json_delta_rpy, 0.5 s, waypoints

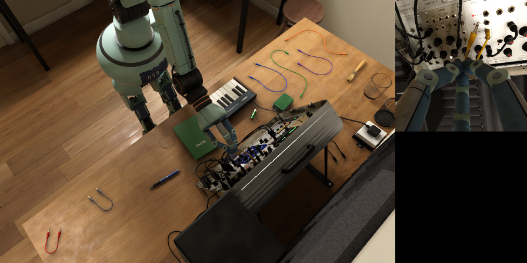R 633 -93 278, 92 -10 -39, 33 74 59, 0, tips 0 -4 148, 6 4 148, -7 6 149. Base. Camera 890 -425 1099, -39 31 -87, 66 75 -3

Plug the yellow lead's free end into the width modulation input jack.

{"arm": {"position": {"x": -10.2, "y": 19.1, "z": 12.6}, "rotation": {"roll": -5.3, "pitch": -17.8, "yaw": -12.7}, "grip": 0.07, "thumb": {"thumb_x": 0.0, "thumb_y": 15.7, "thumb_z": -8.7}, "index": {"index_x": -17.0, "index_y": -10.9, "index_z": -11.8}, "middle": {"middle_x": 19.4, "middle_y": -13.1, "middle_z": -12.9}}, "base": {"forward": -0.1, "left": -0.1, "turn_left": 0.0}}
